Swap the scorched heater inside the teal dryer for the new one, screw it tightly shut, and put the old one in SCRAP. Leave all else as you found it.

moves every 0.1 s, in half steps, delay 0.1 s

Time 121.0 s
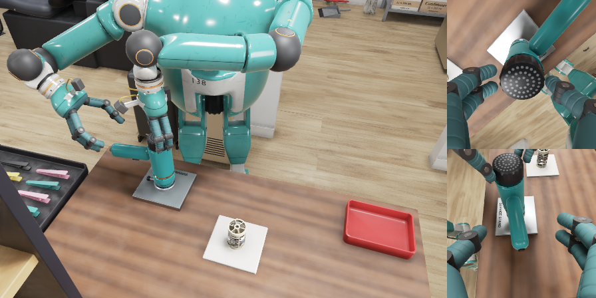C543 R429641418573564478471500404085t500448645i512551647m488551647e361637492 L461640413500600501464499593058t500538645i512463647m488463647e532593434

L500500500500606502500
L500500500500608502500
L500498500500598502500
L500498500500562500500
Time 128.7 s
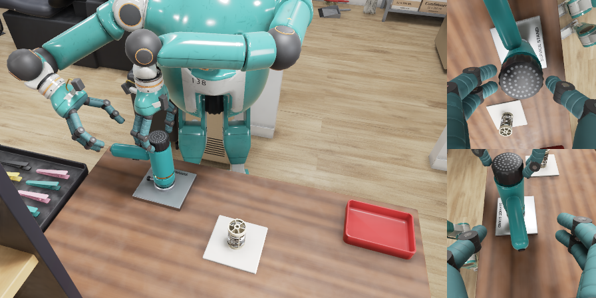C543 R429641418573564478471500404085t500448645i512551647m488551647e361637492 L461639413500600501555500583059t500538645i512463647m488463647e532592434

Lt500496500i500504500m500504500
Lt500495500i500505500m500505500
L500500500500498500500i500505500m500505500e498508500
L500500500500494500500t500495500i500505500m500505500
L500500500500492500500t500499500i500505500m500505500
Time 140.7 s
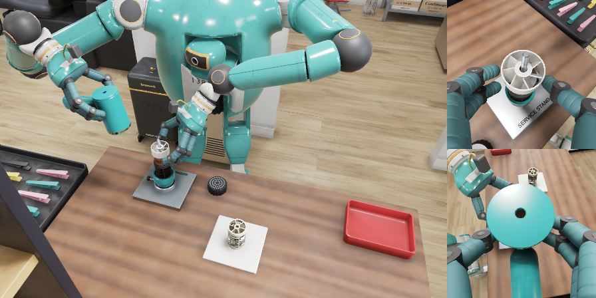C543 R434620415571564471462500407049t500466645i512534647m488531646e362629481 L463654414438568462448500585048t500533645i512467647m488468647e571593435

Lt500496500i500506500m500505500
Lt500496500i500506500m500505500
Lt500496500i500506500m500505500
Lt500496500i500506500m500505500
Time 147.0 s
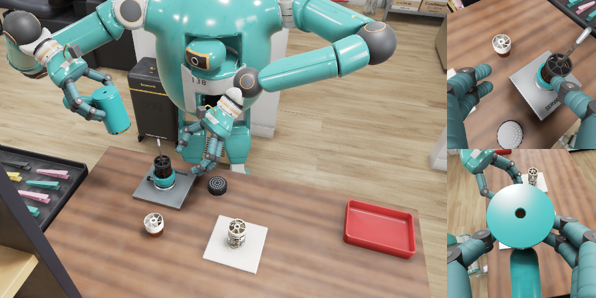C543 R434620415571564471462500407049t500466645i512534647m488531646e362629481 L479651409439568459444500583071t500545645i512456647m488456647e586591440

L474492546502504500500e482502490
L486492524e488498496
L494500510500502500500
L498500502
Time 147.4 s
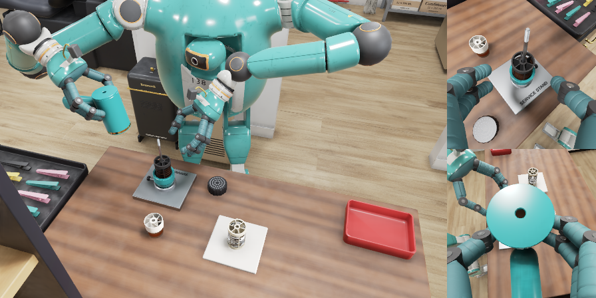C543 R434620415571564471462500407049t500466645i512534647m488531646e362629481 L474648420438568461447500585071t500545645i512456647m488456647e583591439

hold
hold
hold
L492516494t500495500i500504500m500504500
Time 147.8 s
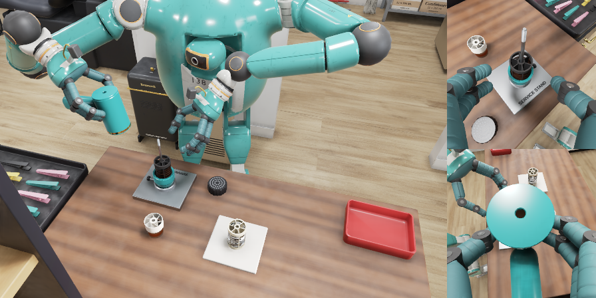C543 R434620415571564471462500407049t500466645i512534647m488531646e362629481 L473648420437568462448500585071t500545645i512456647m488456647e582591439

L484534488i500505500m500505500
L476548484t500495500m500505500
L470552482t500495500i500505500m500505500
L470546484t500495500i500505500m500505500
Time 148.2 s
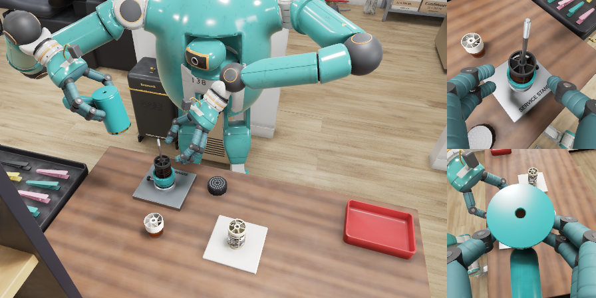C543 R434620415571564471462500407049t500466645i512534647m488531646e362629481 L469656418437568462448500585062t500540645i512461647m488461647e579596437

L472538484t500495500i500505500m500505500e470528490
L476530486t500495500i500505500m500505500e474518492
L482522490t500495500i500505500m500505500
L490510494t500495500i500505500m500505500
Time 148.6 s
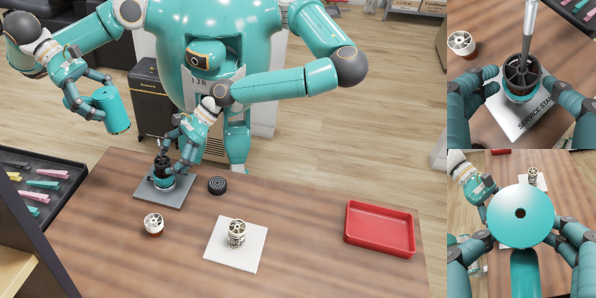C543 R434620415571564471462500407049t500466645i512534647m488531646e362629481 L463664414437568462448500585049t500533645i512467647m488467647e572604435

Lt500495500i500505500m500505500
Lt500495500i500505500m500505500
Lt500495500i500505500m500505500
Lt500495500i500506500m500505500
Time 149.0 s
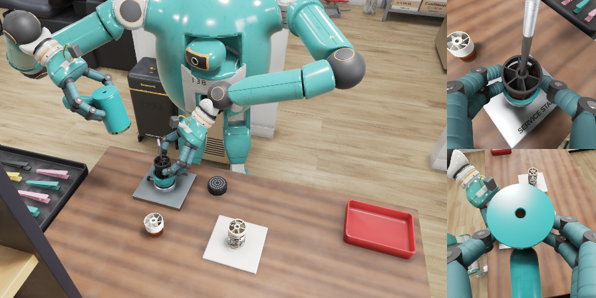C543 R434620415571564471462500407049t500466645i512534647m488531646e362629481 L463665414437568462448500585040t500529645i512471647m488472647e571604435

Lt500501500i500501500m500505500
Lt500495499i500504499m500503499
Lt500490497i500508498m500506498
Lt500484495i500511497m500508497
Lt500486496m500509498
L500496500t500486496i500511497m500510498
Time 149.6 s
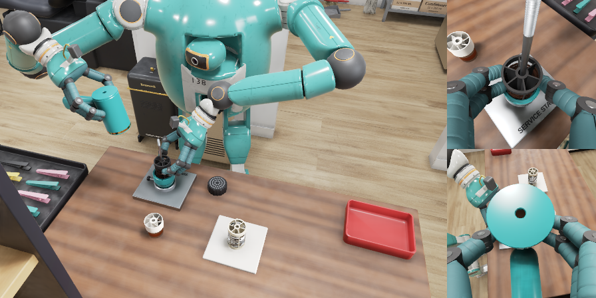C543 R434620415571564471462500407049t500466645i512534647m488531646e362629481 L463665414437568462448500585036t500527645i512473647m488474646e571604435

L500480498
L500460498
L502436500
L502420500
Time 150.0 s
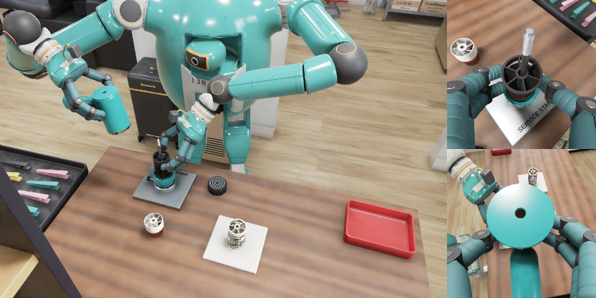C543 R434620415571564471462500407049t500466645i512534647m488531646e362629481 L463656414437568462448500585036t500527645i512473647m488474647e572598434

L500412498e504424506
L500410498e504422510
L502412498e506428514
L502412498e506434516
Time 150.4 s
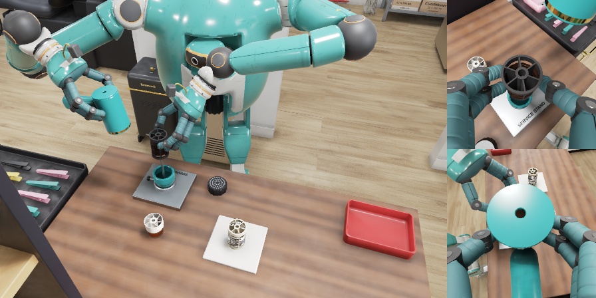C543 R434619416571564471462500407049t500466645i512534647m488531646e362629481 L463637414437568462448500585036t500527645i512473647m488475647e573582437

L510420496500498500500e512444518
L522436494500496500500e522456520
L548468488500492500500e542480520
L574502483500486500500e560500524
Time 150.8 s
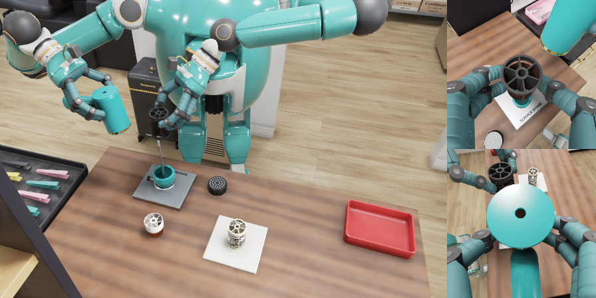C543 R434620415571564471462500407049t500466645i512534647m488531646e362629481 L466623412438568460446500584036t500527645i512473647m488474647e575573440

L594522479500482500500e574512531
L604524477500482500500e580514539
L606532477502482500500e580520543
L604530475500480500500e574518547
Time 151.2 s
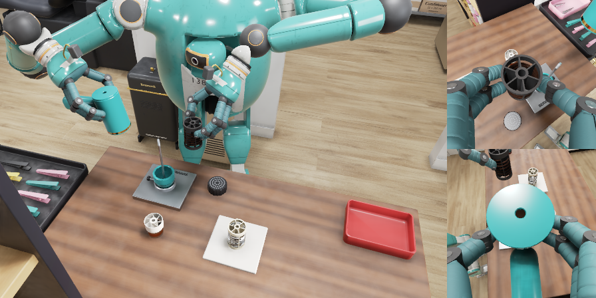C543 R434620415571564471462500407049t500466645i512534647m488531646e362630481 L488628407444568453435499576036t500527645i512473647m488474647e591575446

L606528473498480500500e568514553
L606530475500480498500e564516553
L608528475500480498500e560512556
L608530475500480500500e554510558
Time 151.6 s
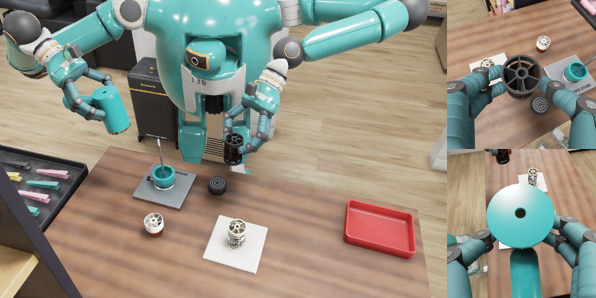C543 R434620415571564471462500407049t500466645i512534647m488531646e362629481 L511635401452568445424500565036t500527645i512473647m488474647e606579457

L606526475500480500500e548508558
L606528475500478500500e540506554
L606530473500478500500
L606528473500480498500
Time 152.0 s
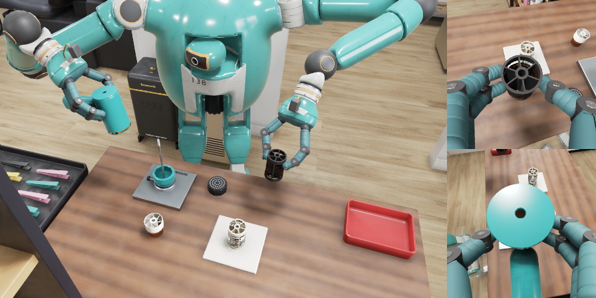C543 R434620415571564471462500407049t500466645i512534647m488531646e362629481 L535641395461568437415500553036t500527645i512473647m488474647e617581470

L606528473500480498500
L606528475500480500500
L606528475500480500500
L606528473500480500500
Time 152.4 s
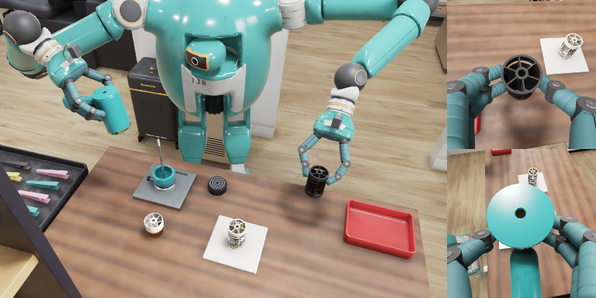C543 R434620415571564471462500407049t500466645i512534647m488531646e362629481 L562648388472568432407500537036t500527645i512473647m488474647e624583482

L606528473500480500500e508498520
L606528475500480500500
L600526475500480498500
L592530479500482498500
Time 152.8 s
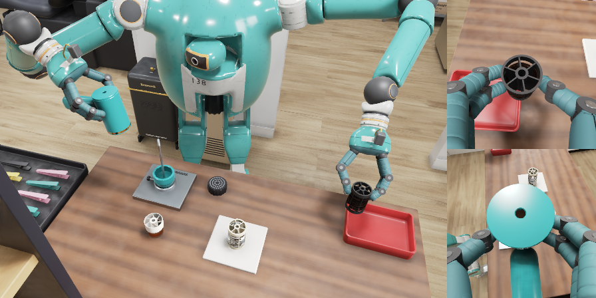C543 R434620415571564471462500407049t500466645i512534647m488531646e362629481 L586654382483568429403500523036t500527645i512473647m488474647e625584485

L572538483500486500500
L550546486500490500500
L526542492
L510530498
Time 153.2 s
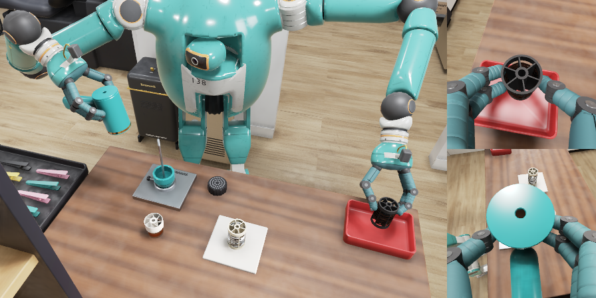C543 R434620415571564471462500407049t500466645i512534647m488531646e362629481 L598663379488568428401500516036t500527645i512473647m488474647e625588483

L500516500
hold
hold
hold
L500514500
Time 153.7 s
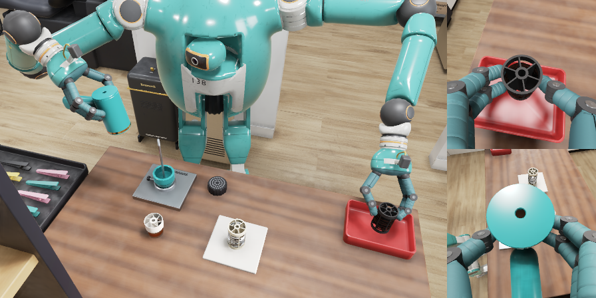C543 R434620415571564471462500407049t500466645i512534647m488531646e362629481 L598666379488568428401500516036t500527645i512473647m488474647e625589483

L500528500
L500538500
L500538500
L500528500
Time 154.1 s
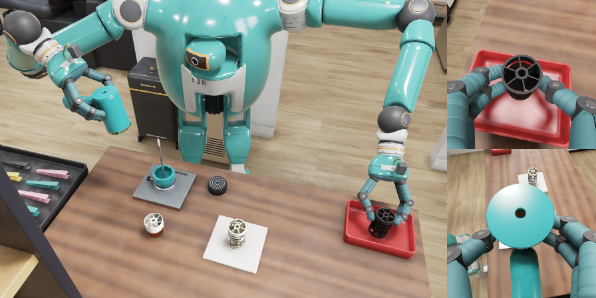C543 R434620415571564471462500407049t500466645i512534647m488531646e362629481 L598673379489568428401500516036t500527645i512473647m488474647e625594481

L498516500
hold
hold
hold
L502504500t500493499i500506499m500505499
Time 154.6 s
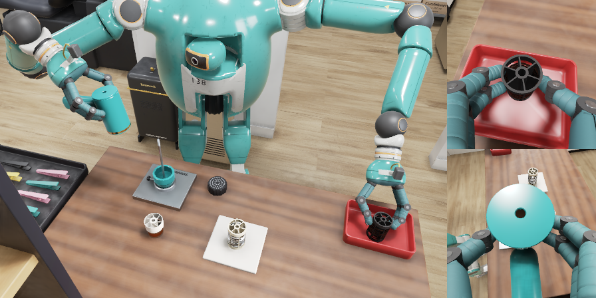C543 R434620415571564471462500407049t500466645i512534647m488531646e362629481 L598675379488568428401500516036t500527645i512473647m488474647e625595481

Lt500501500i500501500m500501500
Lt500501500i500498500m500498500
Lt500502500i500497500m500497500
Lt500503500i500496500m500496500
Lt500508500i500493500m500491500
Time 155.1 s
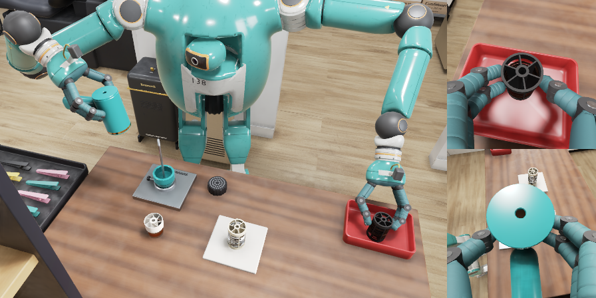C543 R434620415571564471462500407049t500466645i512534647m488531646e362630481 L598675379488568428401500516042t500530646i512470647m488472647e625595480

L500498500t500515500i500486500m500484500
hold
hold
hold
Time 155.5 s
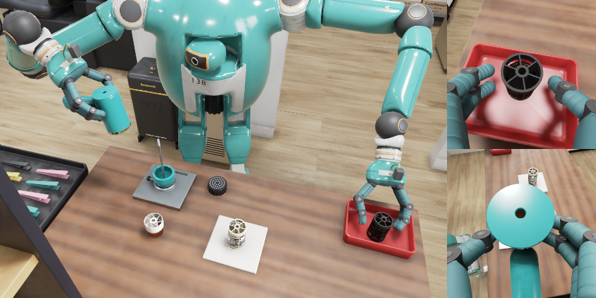C543 R434620415571564471462500407049t500466645i512534647m488531646e362629481 L598675379488568428401500516067t500543646i512459647m488458647e625595480

hold
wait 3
L500492506
L502480516
L502462528
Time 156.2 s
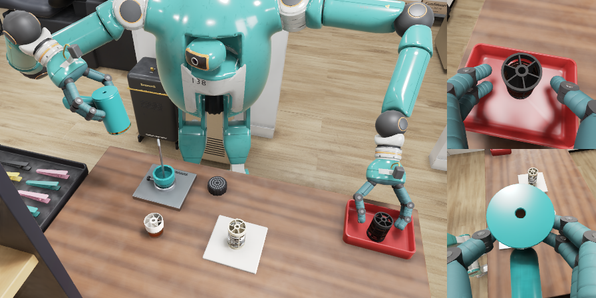C543 R434620415571564471462500407049t500466645i512534647m488531646e362629481 L598673380489568428401500516071t500545646i512457647m488456647e626594482

L500446540
L484442538500504500500
L458452522500508500500e500470516
L432464503500510502500e494482492
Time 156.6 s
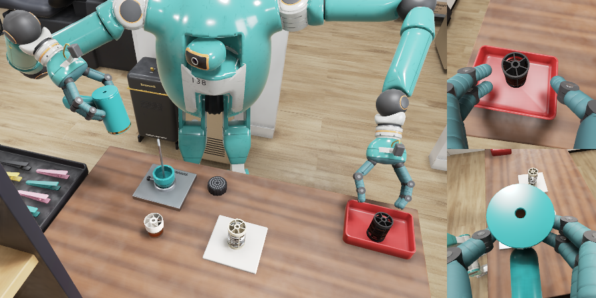C543 R434619416571564471462500407049t500466645i512534647m488531646e362629481 L594662387487568428402500518071t500545646i512457647m488456647e627586490

L410470491500514502500
L398480489500516500500
L392490489500516500500
L392496489500514500500
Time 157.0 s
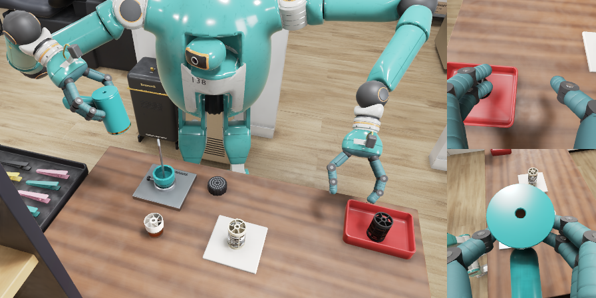C543 R434620415571564471462500407049t500466645i512534647m488531646e362629481 L572657386478568430404500529071t500545646i512457647m488456647e625587482

L390502489500516500500e474518440
L390506489498516500500e469520436
L388508489498516500500e465524434
L390510489500516502500e459526434
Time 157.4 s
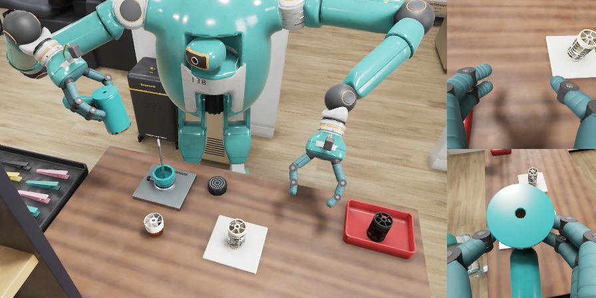C543 R434620415571564471462500407049t500466645i512534647m488531646e362629481 L547658384470567432408500540071t500545645i512457647m488456647e618592468

L392508489500516502500e455524436
L396508489500514500500e451522438
L406510491500512500500e450522444
L426504491498510500500
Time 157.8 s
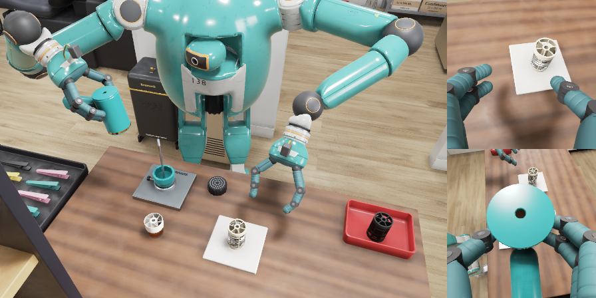C543 R434620415571564471462500407049t500466645i512534647m488531646e362629481 L527660382464568436413500549071t500545645i512457647m488456647e610596457

L452504496500508500500
L474502498
L492502500
hold
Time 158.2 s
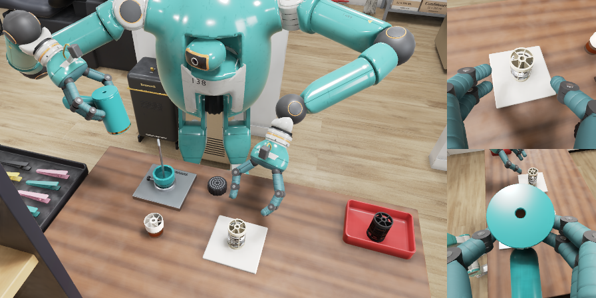C543 R434620415571564471462500407049t500466645i512534647m488531646e362629481 L517661381461568438415500553071t500545645i512457647m488456647e603598451

hold
hold
L496512492t500495500i500505500m500505500
Rt500524493i500478494m500482495 L490526482
L484538476t500495500m500505500
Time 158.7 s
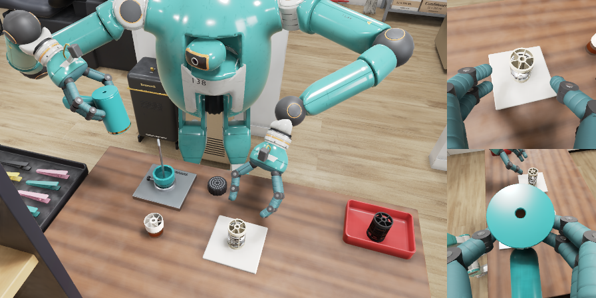C543 R434620416571564471462500407049t500466645i512534647m488531646e362630481 L516663379461568437415500553065t500541646i512459647m488459647e601600449

L480540472t500495500i500505500m500505500
L482534472t500495500i500505500m500505500
L484530476t500495500i500505500m500505500
L486524480t500495500i500505500m500505500
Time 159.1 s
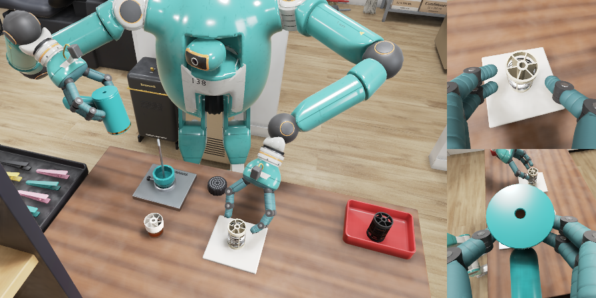C543 R434620415571564471462500407049t500466645i512534646m488531646e362630481 L513670374461568438415500553056t500537646i512464647m488464647e597605446

L490518484t500495500i500506500m500505500
L494508490t500495500i500506500m500505500
L498502498t500495500i500506500m500505500
Lt500495500i500506500m500505500
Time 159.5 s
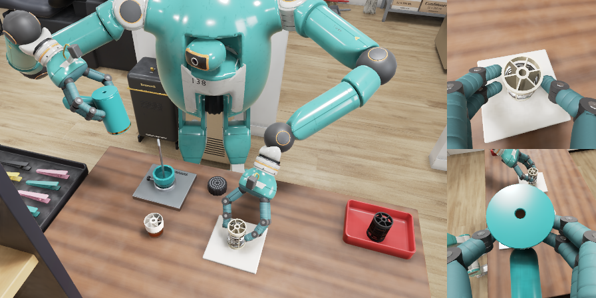C543 R434620415571564471462500407049t500466645i512534646m488531646e362629481 L511674371461568438415500553043t500530646i512471647m488470647e593608444

Lt500495500i500506500m500506500
Lt500499500i500501500m500506500
Li500501499m500506500
Lt500494498i500506498m500503499
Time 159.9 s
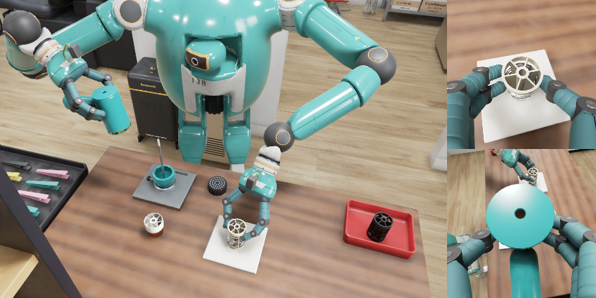C543 R434620415571564471462500407049t500466645i512534646m488531646e362630481 L511674371461568437415500553039t500530646i512472647m488474647e593608444

Lt500488497i500510497m500506498
Li500509498
hold
L502498500
L500482500m500506498e502482500
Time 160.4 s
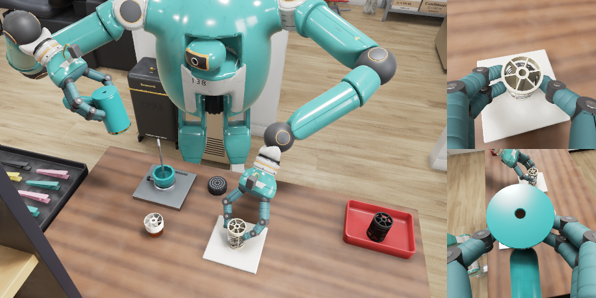C543 R434620415571564471462500407049t500466645i512534646m488531646e362630481 L511674371461568438415500553037t500528645i512473647m488474647e593608444

L496462502498502500500e502468500
L482440514498506500500e502456500
L470430530500510500500
L452426544502514500500t500489497i500510498m500507498
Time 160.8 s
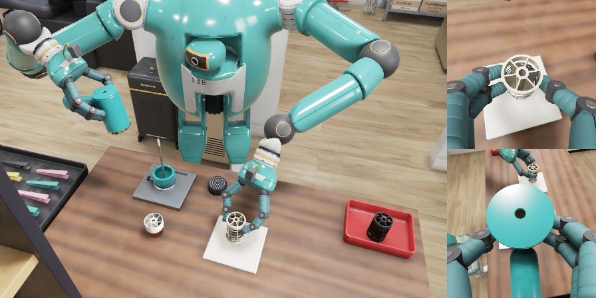C543 R434620415571564471462500407049t500466645i512534646m488531646e362629481 L508664373459567438417500555037t500528645i512473647m488474646e594600444

L440426552502518500500t500487496i500511497m500508498
L436426555500518500500t500486496i500512497m500509498
L436430555500518500500e482452494
L434430557500520500500e476448492
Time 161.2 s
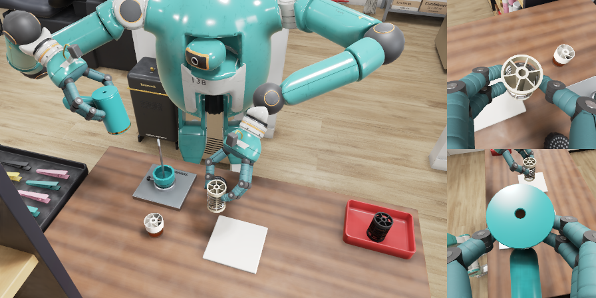C543 R434620415571564471462500407049t500466645i512534646m488531646e362629481 L495648385451567444424500566036t500527645i512473647m488475646e591589443

L436432557500520500500e474452494
L434434557500520500500e470456494
L432434557500520500500e466456494
L434446557502518500500e462464492
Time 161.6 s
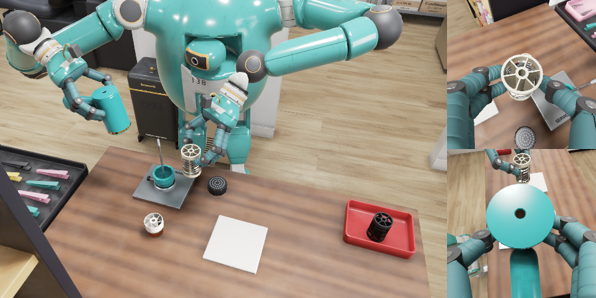C543 R434619415571564471462500407049t500466645i512534646m488531646e362629481 L482634396444567451434500575036t500527645i512473647m488475646e586581442

L434452557500518500500e460468490
L436468555500516502500e458478488
L444488550500514502500
L464504532
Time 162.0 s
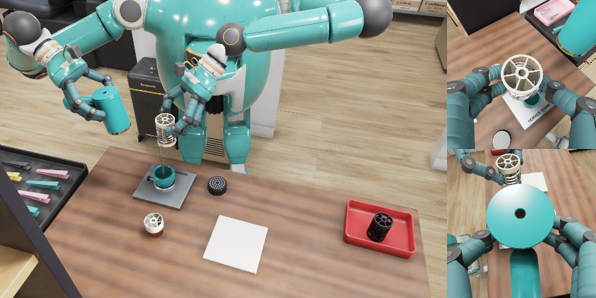C543 R434620415571564471462500407049t500466645i512534646m488531646e362630481 L468625409439567459444500583036t500527645i512473647m488475646e577575440

L486516512500504500500
L498516504
L500506500
hold
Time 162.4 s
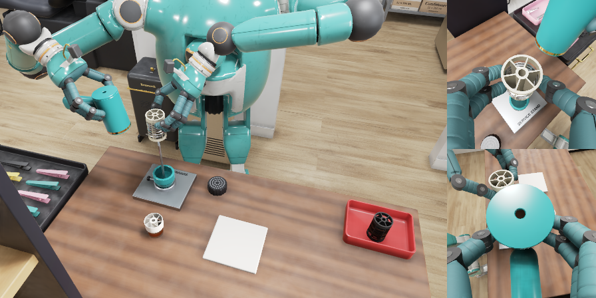C543 R434620415571564471462500407049t500466645i512534646m488531646e362630481 L463627414437567461448500585036t500527645i512473647m488475646e574576438

hold
hold
L498504500
L498506502502500498500
L498508502502500496500
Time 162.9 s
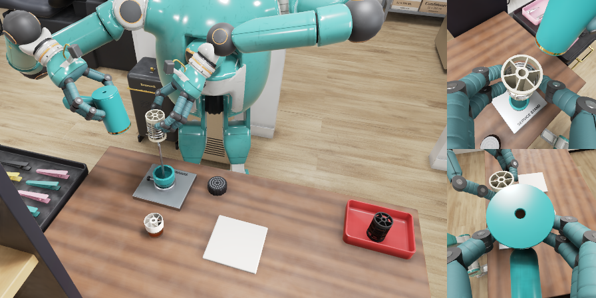C543 R434620415571564471462500407049t500466645i512534646m488531646e362630481 L462627414437567462448500585036t500527645i512473647m488475646e573576438

L498508500
L498510500
L500510500
L502510500
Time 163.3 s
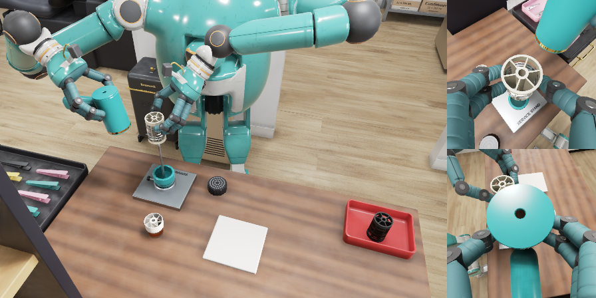C543 R434620415571564471462500407049t500466645i512534646m488531646e362630481 L462629414438568462448500585036t500527645i512473647m488475646e572577437

L500510500
L500508500
L500506500
L500504502
